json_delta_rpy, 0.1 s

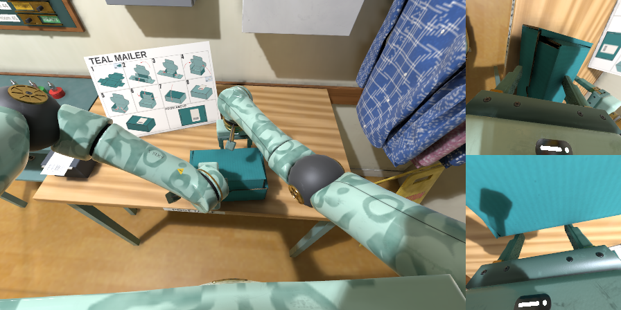R 556 -34 876, 8 -2 -100, -2 100 -2, 80. L 406 42 900, 51 0 -86, 86 1 51, 80. Base. Camera 111 -3 1456, 58 -3 -82, -5 -100 0

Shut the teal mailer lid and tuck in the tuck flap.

{"left": {"position": {"x": -1.1, "y": -0.1, "z": -5.9}}}
